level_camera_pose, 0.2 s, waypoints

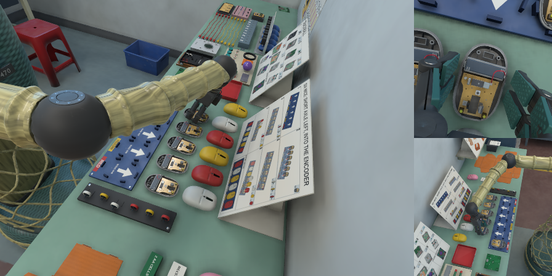R 36 606 660, -29 95 12, 35 0 93, 71. Camera 632, 10 75 65, 99 -13 0
R509652415471595512535500593071

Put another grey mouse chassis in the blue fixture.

R509651415471595512535500593057
